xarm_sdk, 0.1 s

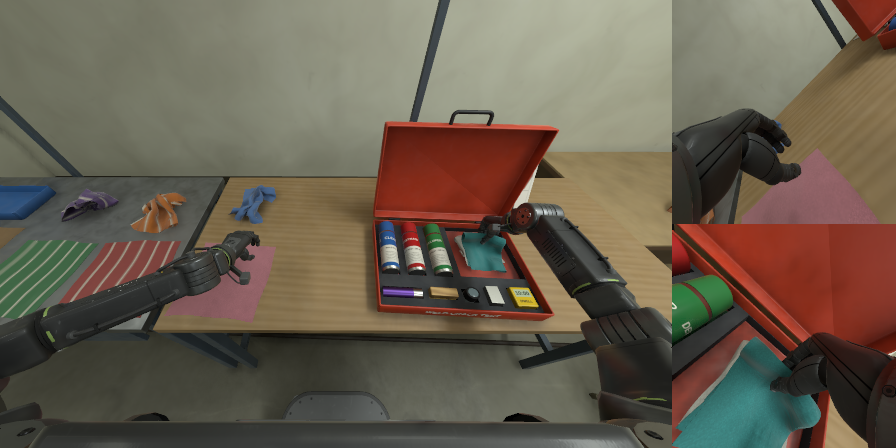R 573 -474 55, -12 1 -99, 99 -5 -12, 0, tips 13 31 106, 19 45 106, 3 43 108, -10 39 102, -23 40 92. L 498 237 102, 34 -6 -94, -93 16 -34, 24, tips 13 -21 105, 18 -58 105, 3 -57 105, -10 -58 102, -23 -60 92. Base. Head 0 49. Camera 131 0 635, 66 0 -75, 0 -100 0
right.set_servo_cartesian([573.0, -474.2, 55.5, -173.0, -0.1, 87.0])
right.set_gripper_position(2)
right.move_thumb(13.1, 30.9, 106.0)
right.move_index(18.5, 44.7, 106.0)
right.move_middle(3.4, 42.6, 107.5)
right.move_ring(-10.3, 38.5, 102.5)
right.move_little(-22.8, 39.9, 91.9)
left.set_servo_cartesian([497.7, 236.8, 102.1, -160.1, 0.1, -100.0])
left.set_gripper_position(256)
left.move_thumb(13.0, -20.6, 104.9)
left.move_index(17.8, -57.7, 105.1)
left.move_middle(3.3, -57.2, 105.1)
left.move_ring(-10.4, -58.3, 102.4)
left.move_little(-23.1, -59.9, 92.1)
base.move(0.0, 0.0, 0.0)
head.move(0.1, 48.8)

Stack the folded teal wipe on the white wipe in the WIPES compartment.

right.set_servo_cartesian([582.9, -473.6, 46.5, -170.7, 0.0, 87.0])
right.set_gripper_position(0)
right.move_thumb(13.7, 49.1, 99.9)
right.move_index(17.3, 36.4, 102.8)
right.move_middle(3.9, 35.1, 103.9)
right.move_ring(-10.5, 38.4, 101.7)
right.move_little(-23.2, 40.2, 91.9)
left.set_gripper_position(259)
left.move_thumb(12.8, -19.9, 104.6)
left.move_middle(3.4, -57.5, 105.3)
left.move_ring(-10.4, -58.4, 102.4)
left.move_little(-23.1, -60.0, 92.2)
base.move(-0.3, 0.1, 0.0)
head.move(0.2, 48.7)
